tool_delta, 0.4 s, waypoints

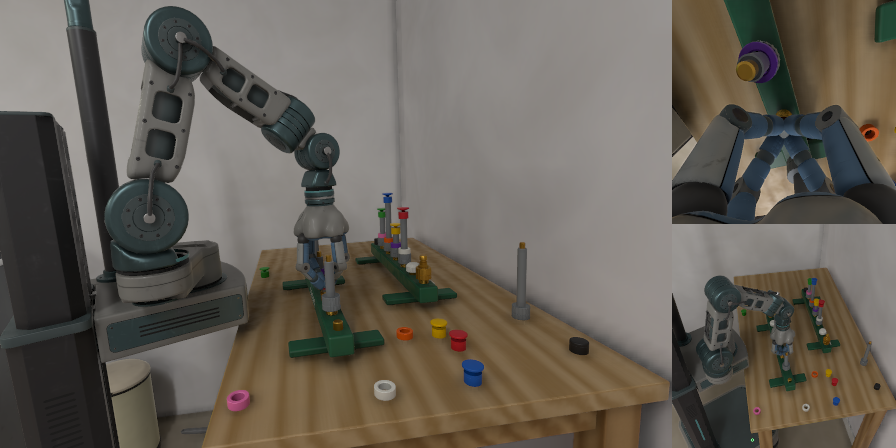R -36 236 737, 0 100 0, 62 0 -78, 5, tips 0 -12 154, 12 0 155, 0 12 154, -12 0 155. Base. Camera 1150, -1 16 99, 100 6 0

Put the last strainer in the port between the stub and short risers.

R500500508500500500495t500499500i501500500m500501500r499500500 B500500500
